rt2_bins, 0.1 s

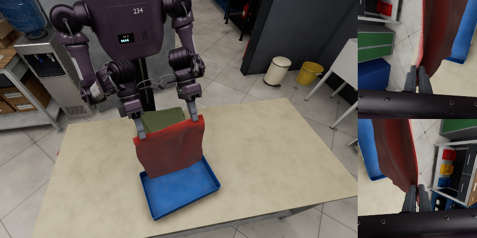R 539 -90 404, 60 1 -80, 80 1 60, 5. L 535 103 403, 61 2 -80, -80 -2 -61, 4. Base. Camera 881 -96 867, -60 24 -77, 38 93 0

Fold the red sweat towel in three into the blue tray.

0 126 127 124 128 130 130 240 126 127 123 128 132 127 255 128 128 128
